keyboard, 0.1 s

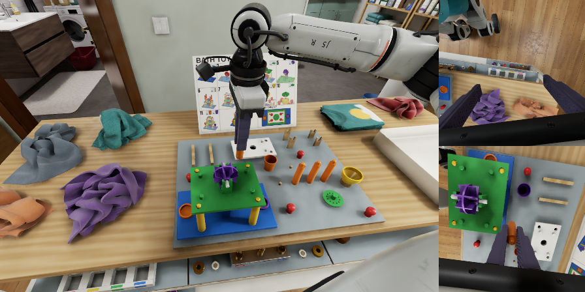R 54 335 373, 0 100 0, -12 0 99, 17. L -407 165 20, 0 100 0, -91 0 -41, 128. Base. Head -24 43. Camera 520, 0 68 73, 100 0 0

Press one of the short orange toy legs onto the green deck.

R> a18 r8 s7 x17
